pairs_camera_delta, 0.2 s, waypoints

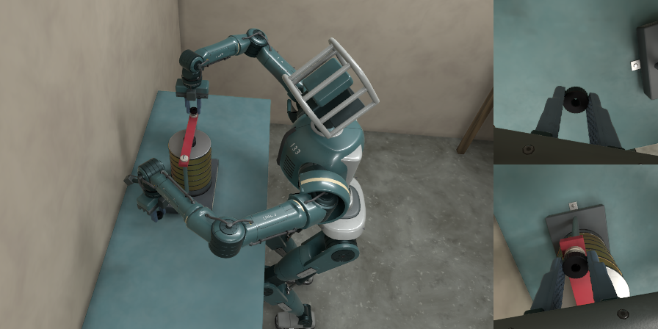R -193 -199 1572, -5 67 74, 100 6 1, 27. L -283 159 1381, -5 67 74, 55 -59 58, 26. Base. Camera 1353, 5 -67 -74

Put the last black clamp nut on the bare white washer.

R: position x=+0 y=+0 z=+0 grip=-27 | L: position x=+17 y=-51 z=-5 rotation rx=+0.0 ry=+0.1 rz=-0.1 grip=-26 | base forward=+0 left=+0 turn_left=+0.0
